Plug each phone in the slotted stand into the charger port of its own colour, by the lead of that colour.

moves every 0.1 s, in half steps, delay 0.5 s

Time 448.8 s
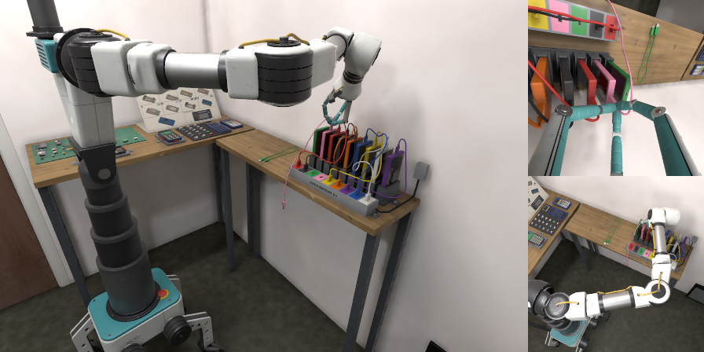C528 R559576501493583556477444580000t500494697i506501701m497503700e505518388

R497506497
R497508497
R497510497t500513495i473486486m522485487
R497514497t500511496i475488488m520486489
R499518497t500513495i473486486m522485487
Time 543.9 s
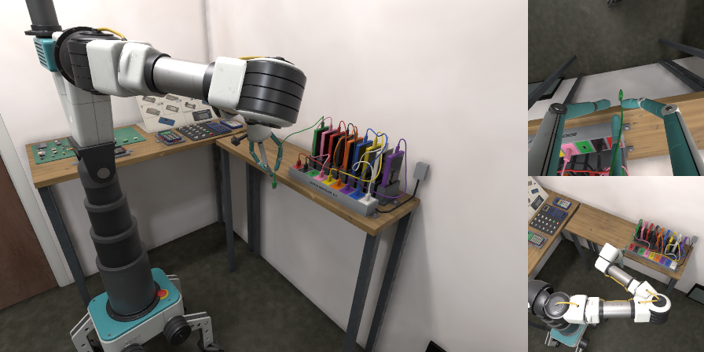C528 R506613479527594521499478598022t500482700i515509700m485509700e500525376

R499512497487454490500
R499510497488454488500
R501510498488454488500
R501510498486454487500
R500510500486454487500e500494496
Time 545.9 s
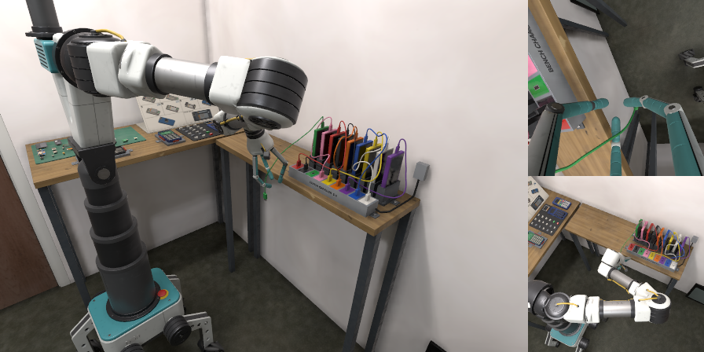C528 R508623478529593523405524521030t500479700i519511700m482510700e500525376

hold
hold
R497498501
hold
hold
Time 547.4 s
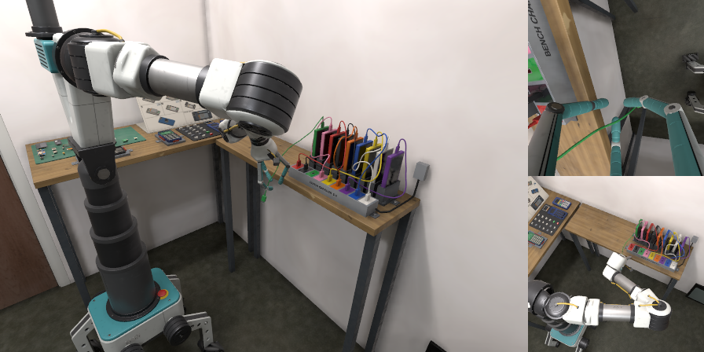C528 R508626480520590539402518507030t500479700i519511700m482510700e496526368

hold
hold
hold
hold
hold
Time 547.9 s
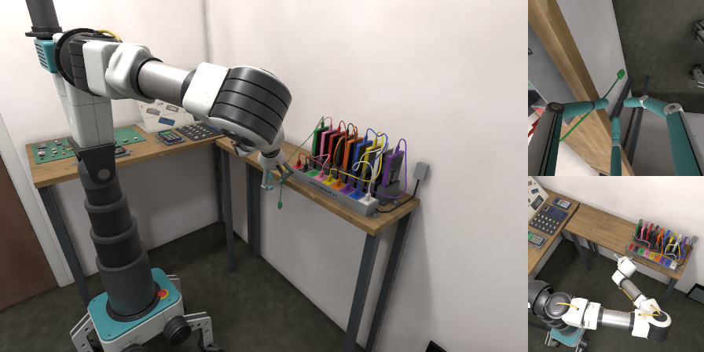C528 R508627483509583555400507506030t500479700i519511700m482510700e492527362

hold
hold
hold
hold
hold
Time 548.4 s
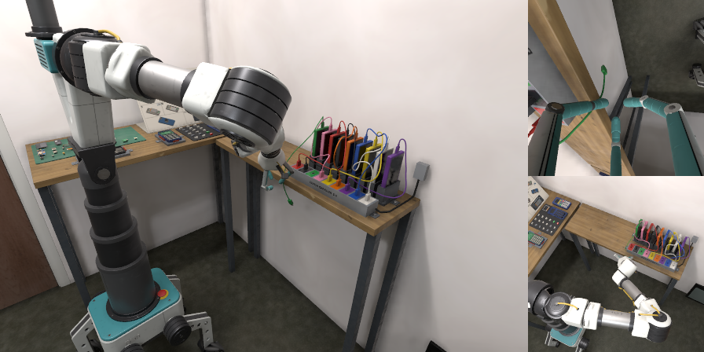C528 R508627483509583555400507506030t500479700i519511700m482510700e492527362

hold
hold
hold
hold
hold
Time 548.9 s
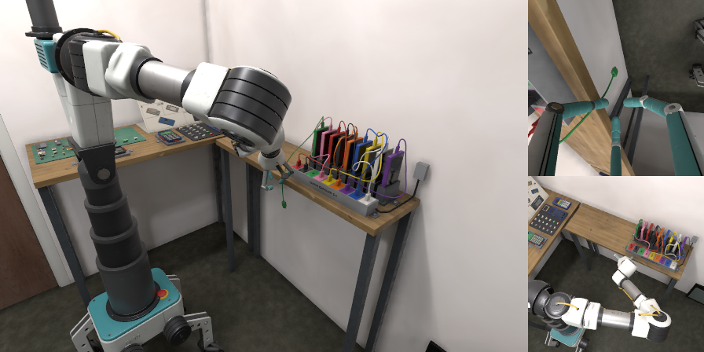C528 R508627483509583555400507506030t500479700i519511700m482510700e492527362

hold
hold
hold
hold
hold
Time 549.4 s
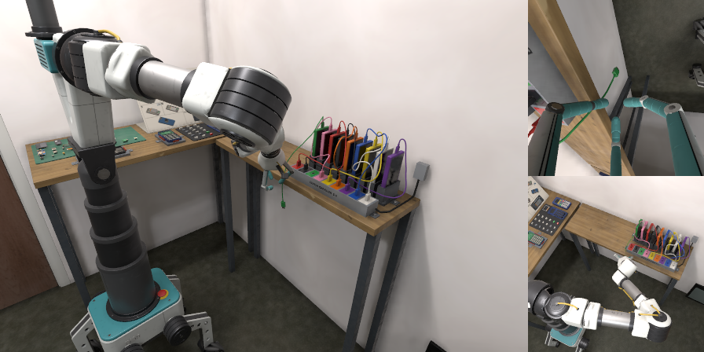C528 R508627483509583555400507506030t500479700i519511700m482510700e492527362

hold
hold
hold
hold
hold
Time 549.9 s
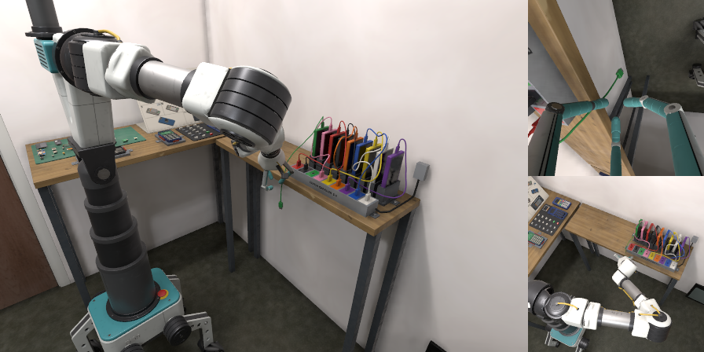C528 R508627483509583555400507506030t500479700i519511700m482510700e492527362

R495520498493518490500
R493540497486538483500
R491558500483556475500
R494564504483564470500
R495550506487554475500
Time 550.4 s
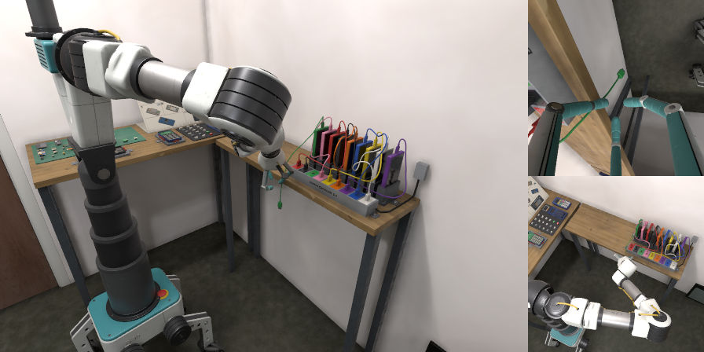C528 R508627483509583555400507506030t500479700i519511700m482510700e492527362

R496528505494534484500
R497508501497516492500
hold
hold
hold
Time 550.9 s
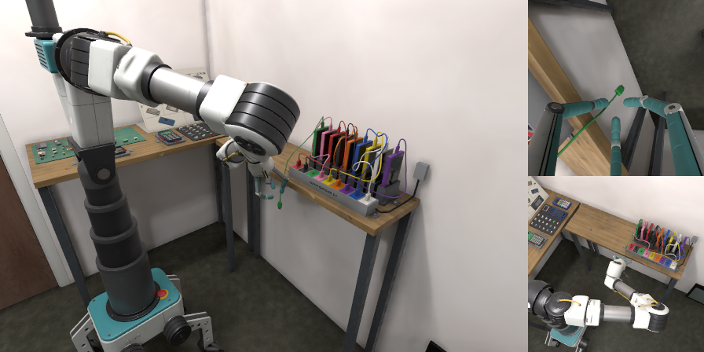C528 R510638482538585537410524536030t500479700i519511700m482511700e498537375

R505512504
R511524509
R516532514
R518532515
R514528513
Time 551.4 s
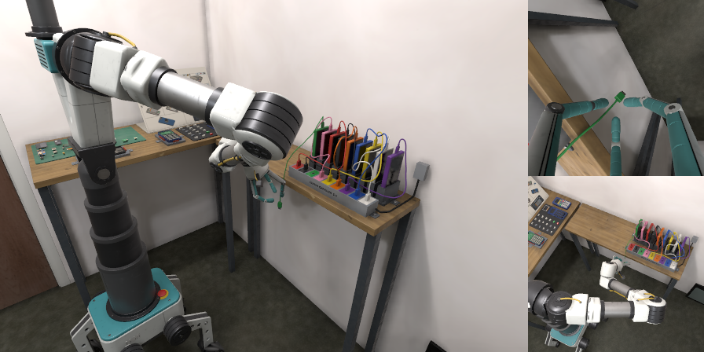C528 R510639482543584533414528542030t500479700i519511700m482511700e499540378

R510524511502500501500
R506516505
hold
R499500502
hold
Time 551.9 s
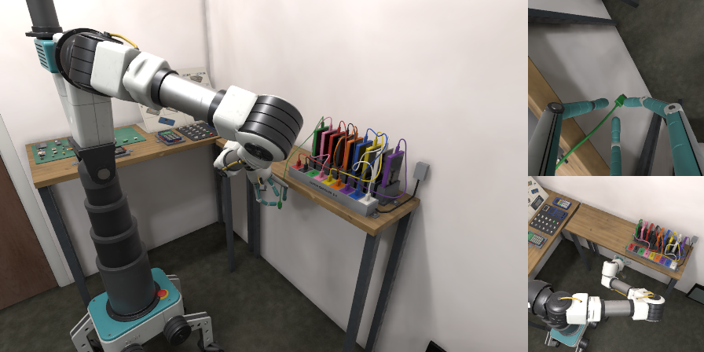C528 R513645484543584533414528542030t500479700i519511700m482511700e500542382

hold
Rt500506500i495497500m505497500
hold
Rt500506500i495497500
Rt500506500i495497500m505497500
Rt500506500i495497500
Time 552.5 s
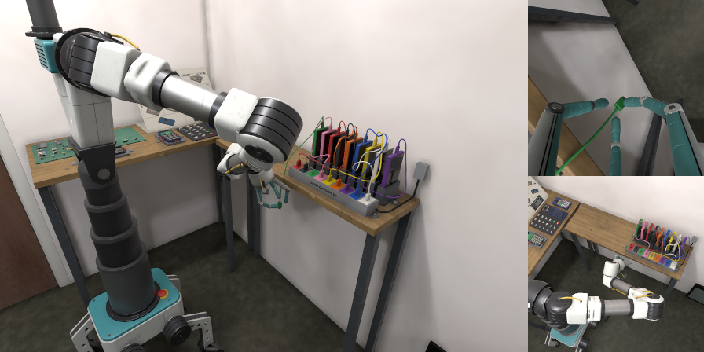C528 R514648485543584534414527542030t500479700i519511700m482511700e500543383

Rt500506500i495497500m505497500
Rt500506500i495497500m505497500
Rt500506500i495497500m505497500
Rt500506500i498499500m505497500
Rt500507499i499500499m506497499
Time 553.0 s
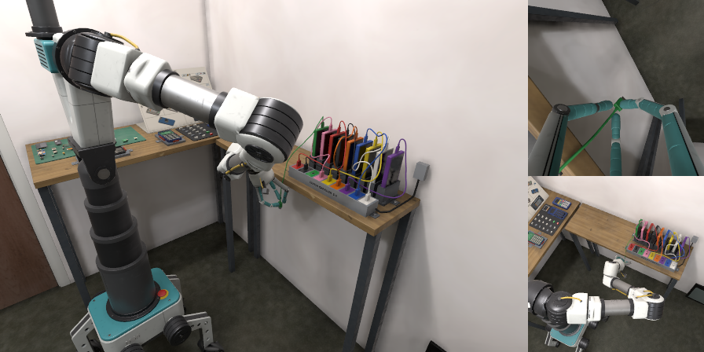C528 R514648485543584534414527542011t500489700i511506700m489506700e500543383

Rt500507499m507496499
Rm507495499
Rt500508497i492495497m509493496
Rt500511495i487492495m513491493
Rt500512495m513491493
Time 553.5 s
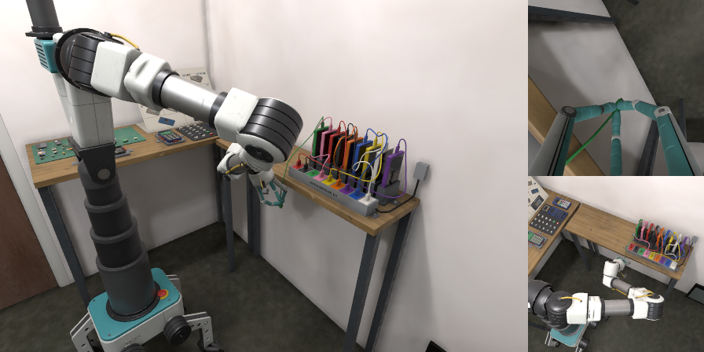C528 R514648485543584534414527542002t500495701i508504701m493505701e500543383

Rt500513495i486493495m514490493
Rt500514495i485492494m516489493
Rt500515494i484491493m517488492
Rt500516493i482490492m518487491
Rt500517493i481489492m520486490
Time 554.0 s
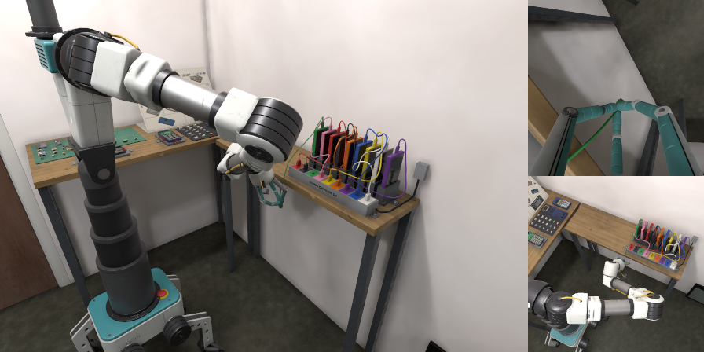C528 R514648485543584534414527542000t500497701i507503700m494506701e500543383

R495494498t500518492i480489491m521485489
R483472488497500503500t500519492i478488490m522484489
R472446479496500505500t500520491i477487489m524484487
R469418471496506509500t500521491i476487489m525483487
R476398465496512514500i475487488
R498376466500524520500t500521490m526482486
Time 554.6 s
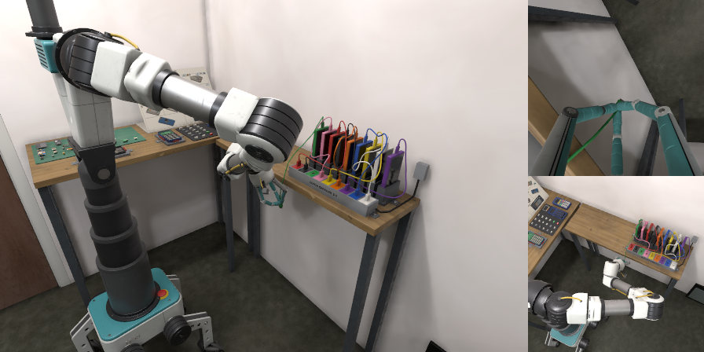C528 R514648485543584534414527542000t500497701i507503700m494506701e500543383

R519362469502534525500t500522490i474487488
R537354473503540528500
R548356478503544528500t500523489i472485486m528481484
R558370493497548521500t500524489
R564390509489552510500e528452546
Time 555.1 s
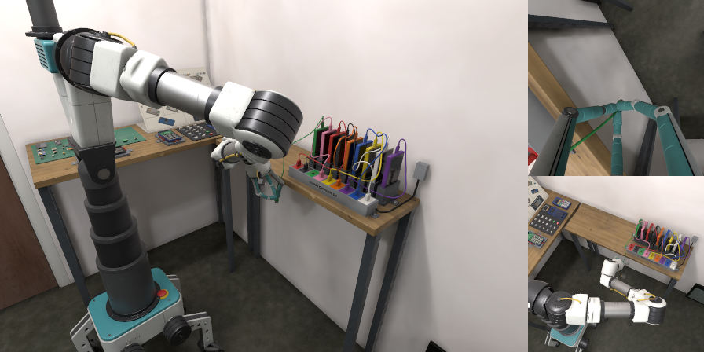C528 R510634480539587530414523545000t500497700i507502700m494506701e498535374

R566410524485550504500e539460575
R563428526482546501500
R542452519487532499500
R520474509
hold
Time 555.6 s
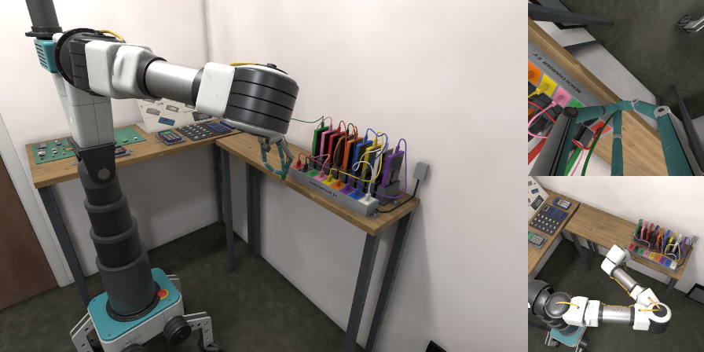C528 R519607474531593521429508570000t500497700i507502700m495506701e498524371

hold
hold
hold
R501500503497524501500
R506500505497548503500
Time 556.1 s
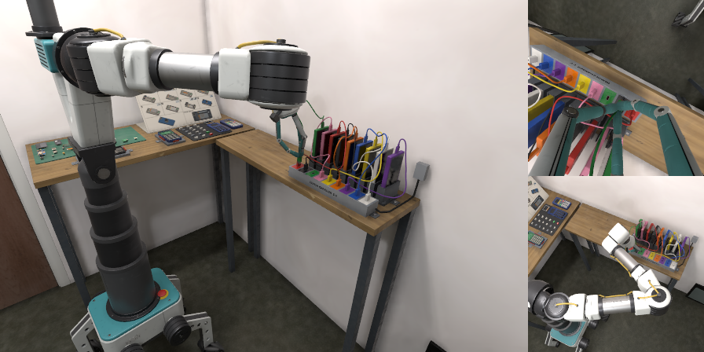C528 R529596477534594505448514584000t500497700i507502700m495506701e503519382

R514502508495568502500
R516502509495574502500
R515502507493576501500e517496569
R515500507493576501500e514494566
R516500507493576501500e511496567
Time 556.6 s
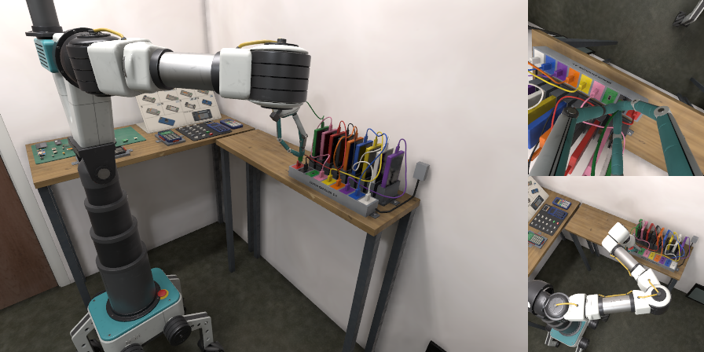C528 R530596477534594502453515587000t500497700i507502700m495506701e504519386

R519502506495576502500e510500566
R519502506495576502500
R518502504495576502500
R518502504495576502500
R518502504495576502500
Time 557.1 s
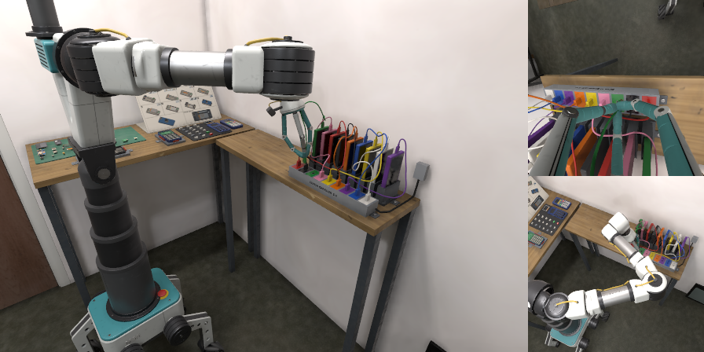C528 R533597477527594481504518598000t500497700i507502700m495506701e508518401

R519502502495574502500
R518504504495570502500
R519516506495554502500e499510541
R518524508497532501500e499512535
R512520508498514499500e499508526
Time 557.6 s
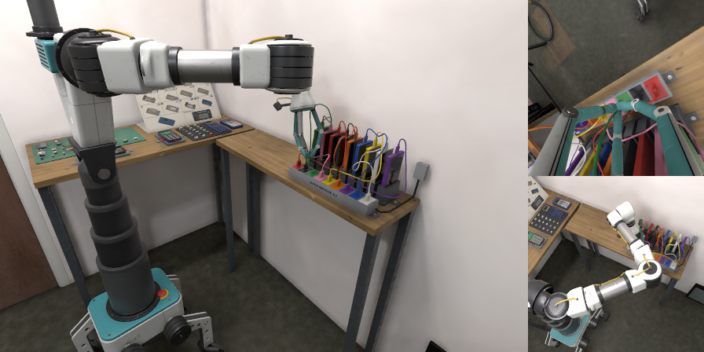C528 R536598477510594466554523581000t500497700i507502700m495506701e509519413

hold
hold
R497498501
hold
hold
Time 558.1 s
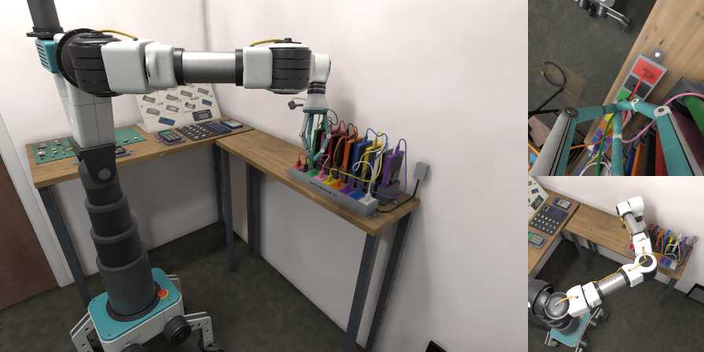C528 R540601478494592462581527552000t500497700i507502700m495506701e509521421

R498504499503502497500
R499510497506504496500
R497514497
R496512498
R496510500
R497508501
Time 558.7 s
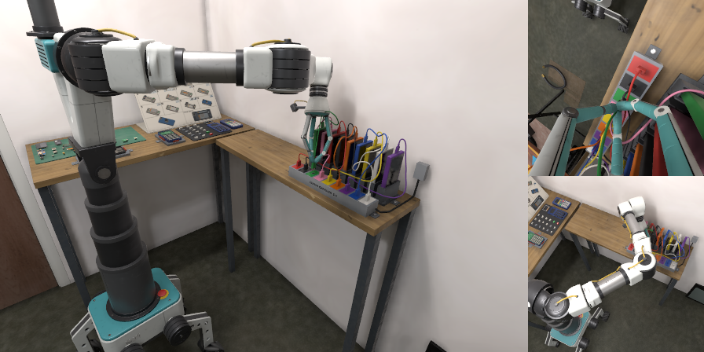C528 R540602478494592462582526552000t500497700i507502700m495506701e509521421

hold
R496504498
hold
hold
R498498499500504500500
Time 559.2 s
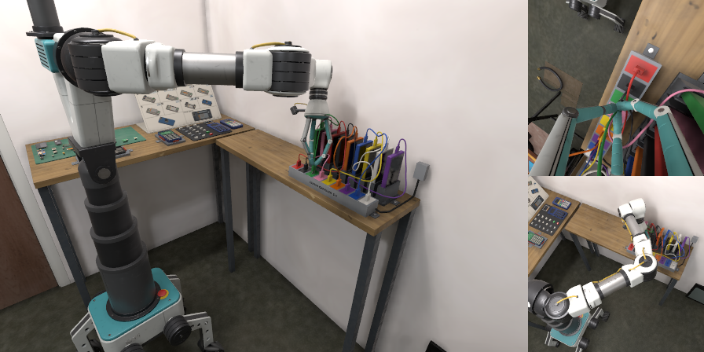C528 R541605478495593465583523551000t500498700i507501699m495506700e509523419

R498494499500508500500
R498494499500520500500
R498494499500532500500
R500494500500540500500
R500494500500540500500
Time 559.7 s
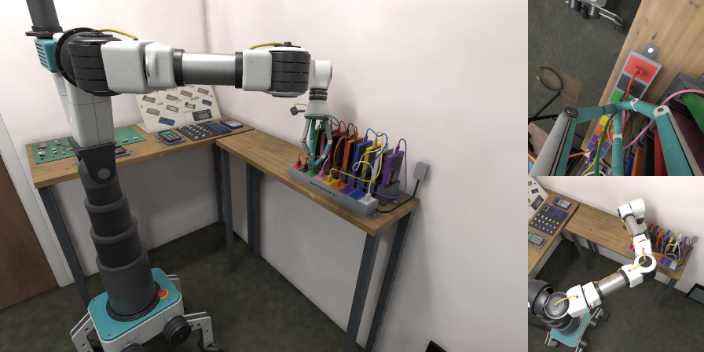C528 R541605478495593465583523551000t500498700i507501699m495506700e509523419

R499496502500528500500t500520491i476489488m524483487
hold
hold
hold
hold
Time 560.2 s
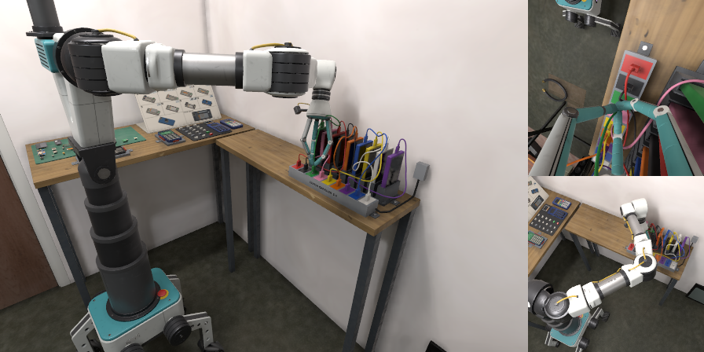C528 R541604478489593466591523535000t500498700i507501699m496506700e509523420

R493496497505506494500i475488488m524482487
R490496493510512487500t500521491i474488488m525482487
R487496490515518482500m525482486
R485496489516518483500t500522490i473487487m526481486
hold
R492496499507506494500m527481485
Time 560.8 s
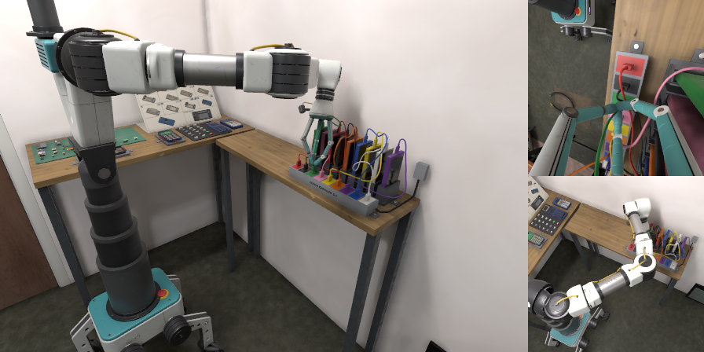C528 R541604478486593468594523526000t500498700i507501699m496506700e509523420

Rt500523489i472486486
hold
hold
R498502499
R498506499
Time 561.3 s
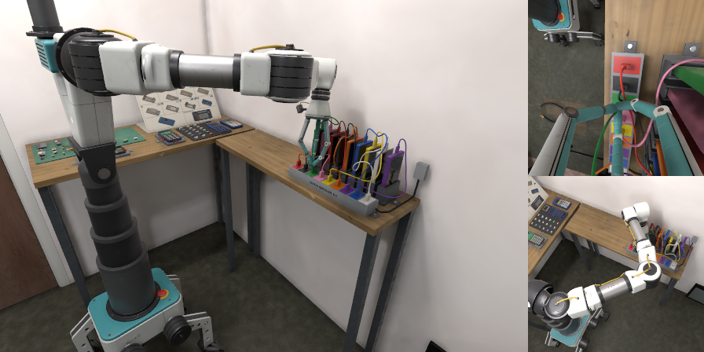C528 R539604477492597477598512518000t500498700i507501699m496506700e509523409

R500508500
R503506503
Re501498507
Ri472487486
hold
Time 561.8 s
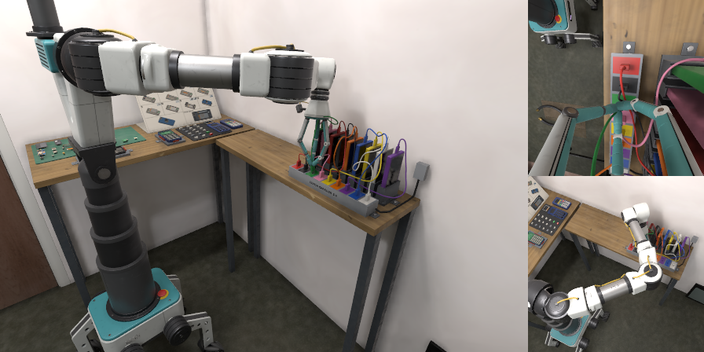C528 R539605477493597478598511517000t500498700i507501699m496506700e509523409

hold
hold
R499508502
R499512502
R499516502t500523490m527481485
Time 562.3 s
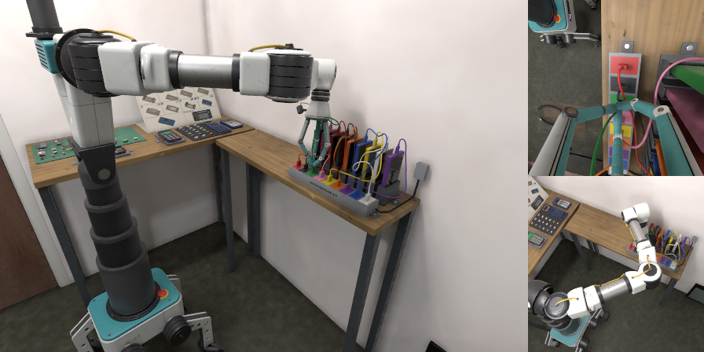C528 R540605478493597478598511517000t500498700i507501699m496506700e509523410

R501520503
R501524503
R501526503500500500500
hold
hold
hold
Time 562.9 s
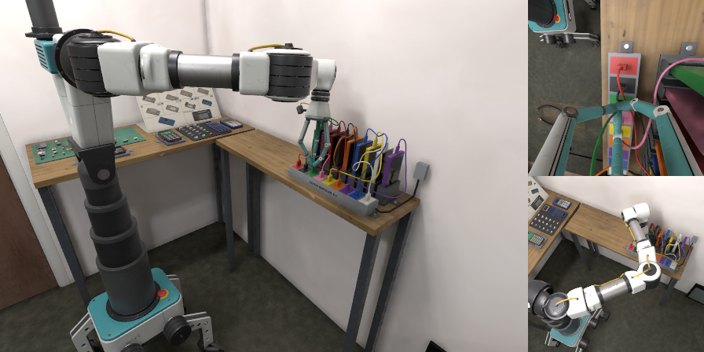C528 R540606478493597478598511517000t500498700i507501699m496506700e509523410

hold
R498512499
R498504499
R498500499
R498496499
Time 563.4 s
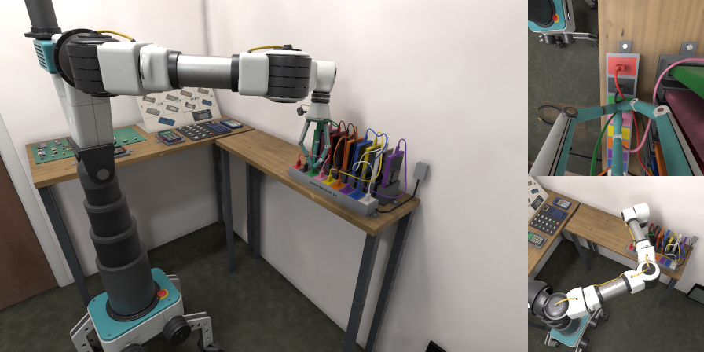C528 R540607478493597478598511517000t500498699i506501699m496506700e509524411

R496494498
hold
hold
Rt500517493i479491491m520485490
hold
Rt500514494i482492492m517486491
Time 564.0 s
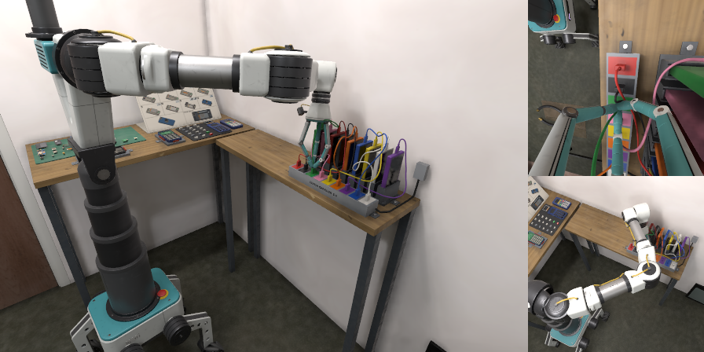C528 R540607478492597478598512517000t500498700i507501699m496506700e509524411

Rt500503497i492498496m506492495
Rt500490499i504505499m494499498
Rt500486500i508507500m490502499
Rt500487501i509508501m489503500
Rt500494501i506504502m492502501
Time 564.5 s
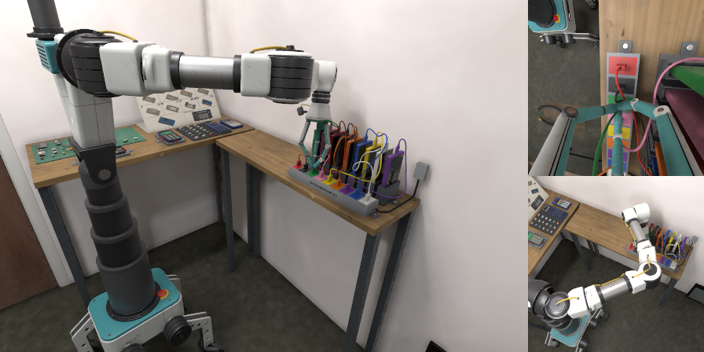C528 R540607478493597478598511517000t500498700i507501699m496506700e509523410

Rt500499500i503502501m498501501
Rm501500500
R498498499
hold
hold
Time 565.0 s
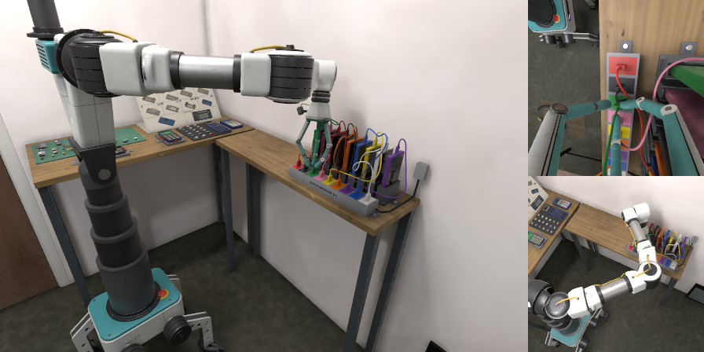C528 R540606478493597478598511517022t500483700i514509699m484509699e509523410

R495478498514488493500
R492462494527472488500
R491456491529454485500i500499500
R488466492522438486500
R490482498513428486500i499499500e490494449
R491490500507422485500i500499500
R489490499505420485500
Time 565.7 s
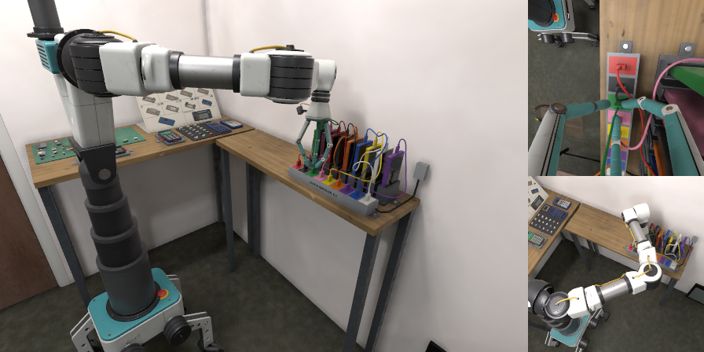C528 R541604478497599483597507524022t500483700i515509700m485509699e508523405

R490490498505418485500i501498500
R491492496504418486500
R493492497501420487500
R492494499495420487500
R494494499489420486500i500501500e494494480
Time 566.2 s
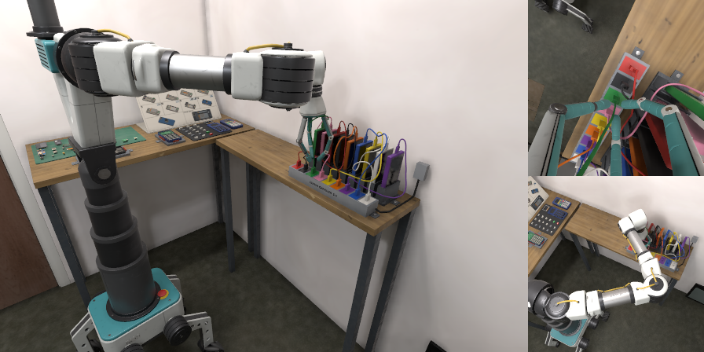C528 R540600478512599497574493567021t500483700i513509700m485509699e506521392

R493494501484420486500
R493494501482420487500
R491494500481420489500
R492496499481420489500
R492496499482420487500
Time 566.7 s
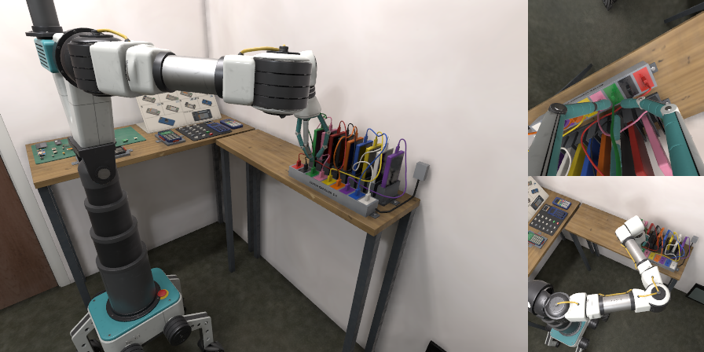C528 R540599478521598506523489597021t500483700i514507700m485509699e504522385

R492496499482420487500
R492496499482420487500e494494484
R492496499483426488500e493492481
R494496499488446492500
R496496500
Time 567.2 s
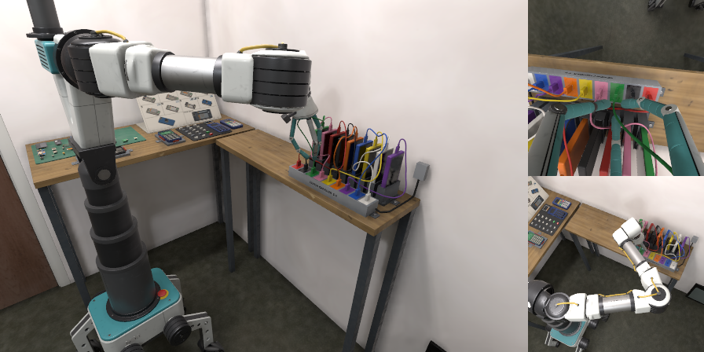C528 R539598478526596506466503594021t500483700i514508700m485509699e503521383

hold
hold
hold
hold
R485482504495502496500t500495500i505503500m495503500
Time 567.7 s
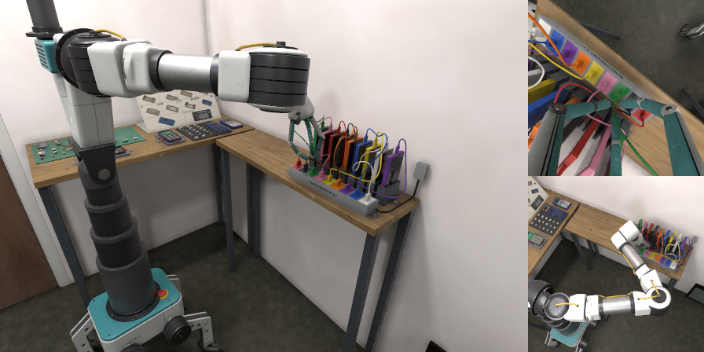C528 R539598478529595509429515569021t500483700i514508700m485509699e503520381

R473470507492504494500t500492500i507504500m493504500
R461458513491504491500m494503500
R457456513489506491500
R452456513489506491500
R445460519486508492500
R434466525484508491500
R422472531483508490500
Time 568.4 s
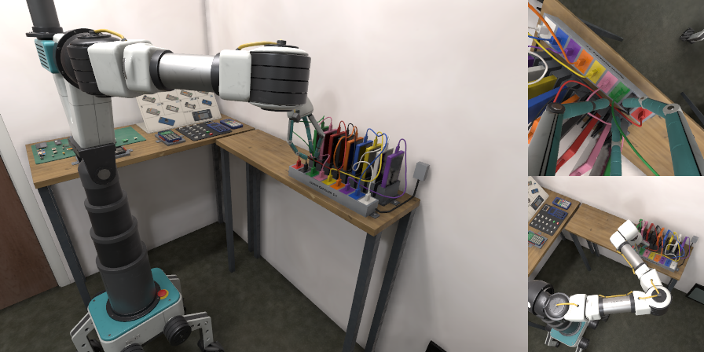C528 R536595478531595507429518568033t500477700i520511700m480512699e504519384

R416476534483508488500
R422478532485508489500e513480587
R444484523490506493500
hold
hold
